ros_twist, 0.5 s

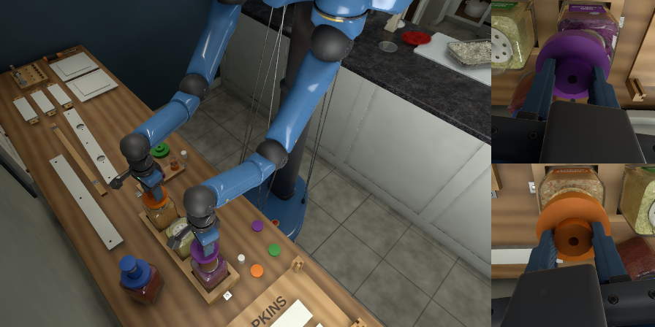R 650 41 1070, 0 0 -100, -17 99 0, 40. L 639 300 1080, 6 1 -100, 15 99 2, 38. Base. Camera 804 640 1913, -43 -45 -78, -74 68 1

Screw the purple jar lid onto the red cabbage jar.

right_twist: {linear: {x: 0.001, y: 0.000, z: -0.001}, angular: {x: 0.00, y: 0.00, z: 0.01}}
right_gripper: {position: 0.026}
left_twist: {linear: {x: 0.014, y: 0.035, z: -0.020}, angular: {x: -0.02, y: 0.11, z: 0.14}}
left_gripper: {position: 0.026}
cmd_vel: {linear: {x: 0.000, y: 0.000}, angular: {z: 0.000}}
